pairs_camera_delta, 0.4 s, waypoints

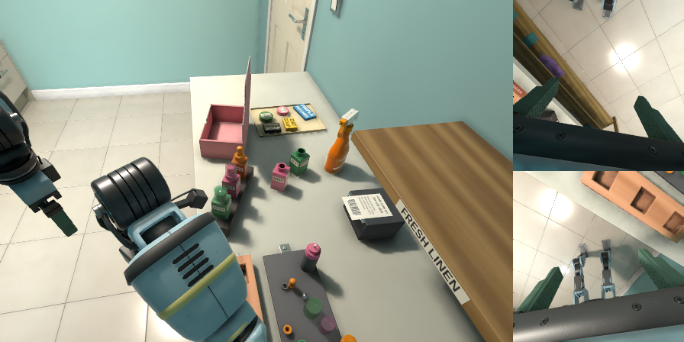R -164 172 491, -5 70 72, 80 45 -39, 110. L -409 85 553, -4 69 72, -80 -45 39, 110. Base. Camera 735, 4 -70 -72

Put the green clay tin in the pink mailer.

R: position x=-1 y=+0 z=+0 | L: position x=-1 y=+0 z=+0 | base forward=+10 left=+55 turn_left=-3.9
